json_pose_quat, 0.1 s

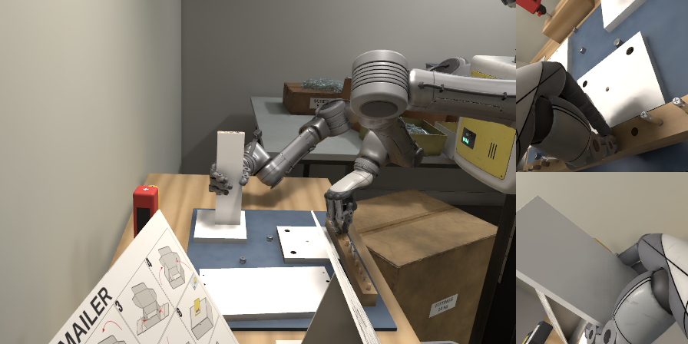R 716 -63 155, -16 99 -4, 99 16 -1, 22, tips 15 28 131, 25 71 132, 7 60 133, -11 68 128. L 444 -8 57, -7 24 -97, -96 -27 0, 0, tips 17 -41 134, 17 -61 136, 6 -48 76, -11 -44 68. Base. Camera 805 1023 590, -13 -93 -35, -99 12 6
{"right": {"position": [0.716, -0.063, 0.155], "rotation": [0.530, -0.470, -0.545, -0.449], "gripper": 0.022, "thumb": [0.015, 0.028, 0.131], "index": [0.025, 0.071, 0.132], "middle": [0.007, 0.060, 0.133], "ring": [-0.011, 0.068, 0.128]}, "left": {"position": [0.444, -0.008, 0.057], "rotation": [0.075, -0.789, 0.601, 0.099], "gripper": 0.000, "thumb": [0.017, -0.041, 0.134], "index": [0.017, -0.061, 0.136], "middle": [0.006, -0.048, 0.076], "ring": [-0.011, -0.044, 0.068]}, "base": [0.000, 0.000, 0.000]}

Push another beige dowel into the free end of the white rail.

{"right": {"position": [0.716, -0.064, 0.153], "rotation": [0.530, -0.470, -0.545, -0.450], "gripper": 0.007, "thumb": [0.008, 0.066, 0.116], "index": [0.024, 0.058, 0.129], "middle": [0.006, 0.055, 0.130], "ring": [-0.011, 0.064, 0.127]}, "left": {"thumb": [0.018, -0.050, 0.132], "index": [0.018, -0.053, 0.133], "middle": [0.006, -0.048, 0.074], "ring": [-0.011, -0.044, 0.065]}}
